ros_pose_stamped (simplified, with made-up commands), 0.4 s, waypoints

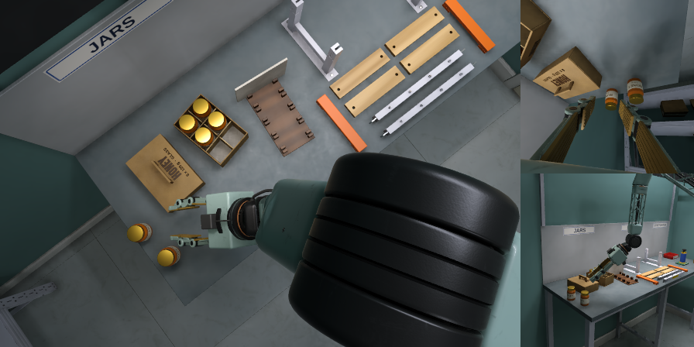R 678 529 143, 39 60 -70, -84 54 0, 62. Camera 577 350 1104, 8 -6 -99, -60 -80 0
pose: {position: {x: 0.6782, y: 0.5292, z: 0.1428}, orientation: {x: -0.441, y: 0.809, z: 0.184, w: 0.342}}
gripper: {position: 0.0617}

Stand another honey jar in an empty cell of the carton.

pose: {position: {x: 0.6199, y: 0.6119, z: 0.1314}, orientation: {x: -0.443, y: 0.804, z: 0.189, w: 0.349}}
